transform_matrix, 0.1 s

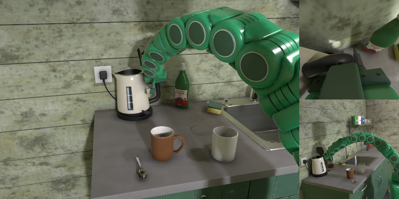R 911 -115 138, 60 -46 -66, -53 -84 11, 27. Camera 0 446 466, 81 -46 -35, -50 -87 -2
matrix: 0.605 -0.527 0.597 0.911 -0.279 -0.843 -0.460 -0.115 0.746 0.112 -0.657 0.138; gripper: 0.027

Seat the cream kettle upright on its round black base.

matrix: 0.584 -0.551 0.597 0.909 -0.269 -0.824 -0.498 -0.119 0.766 0.130 -0.629 0.138; gripper: 0.000
